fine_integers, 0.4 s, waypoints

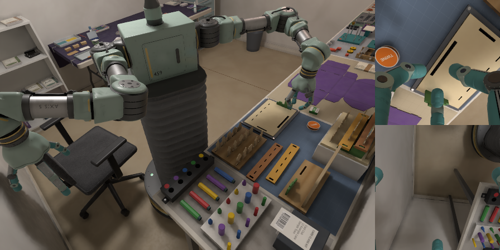R 429 -454 309, 0 0 -100, 0 100 0, 142, tips 0 -82 147, 71 41 147, -71 41 147. L 354 493 140, -2 -6 -100, -6 -100 6, 35, tips 0 26 147, 22 -13 147, -22 -13 147. Base. Camera 899 -198 781, -69 22 -68, 38 92 -9
42896,-45430,30861,-7,-31392,13,14210,0,-8183,14668,7069,4080,14674,-7070,4080,14674,35406,49274,14038,30755,-967,-272,3452,0,2550,14685,2161,-1260,14676,-2180,-1277,14687,0,0,0

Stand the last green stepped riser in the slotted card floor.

42887,-45423,30868,-6,-31406,-9,14210,0,-8180,14669,7068,4079,14675,-7068,4079,14675,48002,38423,14541,29791,-8078,-268,3445,0,2533,14680,2146,-1262,14680,-2195,-1274,14695,-17,-2,-1
